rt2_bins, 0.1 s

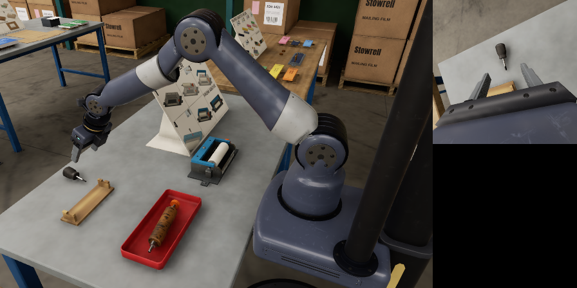R 734 70 119, 48 1 -88, -8 -100 -6, 69. Base. Camera 47 678 684, 32 -78 -54, -92 -38 1

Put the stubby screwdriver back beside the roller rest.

0 122 127 135 129 130 129 90 128 128 128
